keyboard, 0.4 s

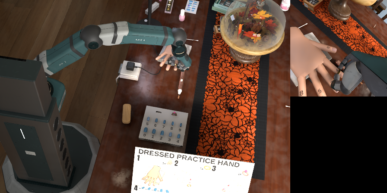R 175 1559 1279, -45 88 14, 87 47 -14, 9, tips 18 29 106, 18 63 107, 6 43 69. Base. Camera 1615, 2 81 58, 100 -2 0

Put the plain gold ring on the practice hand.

> z2 thumb 0 -3 1 index 0 4 0
